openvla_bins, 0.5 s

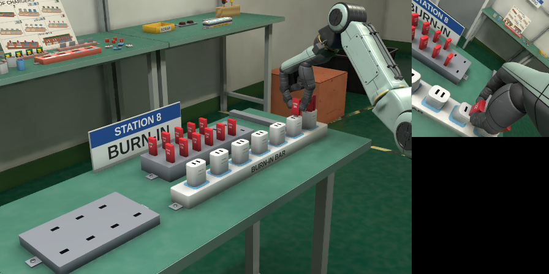R 241 -90 1318, 4 93 36, -70 -24 68, 9, tips 19 36 148, 21 73 150, 8 54 76, -13 52 67. Camera 540, -3 -93 -38

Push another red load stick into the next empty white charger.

128 136 131 128 128 128 0 128 128 128 128 128 128 128 128 128 128 128 128
